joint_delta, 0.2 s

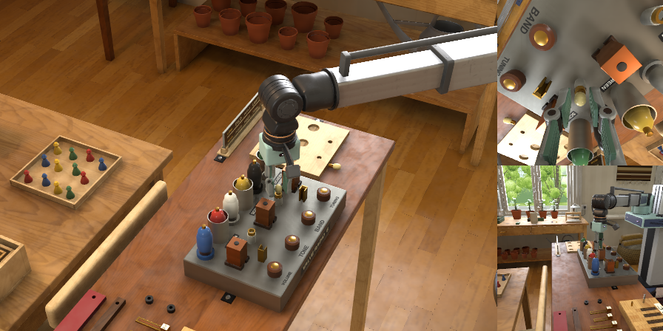R joints -48 93 218 218 0 -93 -86, 652 662 99, 0 0 -100, 72 70 0, 24. Torso joints 637. Base. Camera 142 1767 1204, 35 -67 -65, -89 -46 -1

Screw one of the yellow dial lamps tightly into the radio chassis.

R500500500500500502205500 B500500500
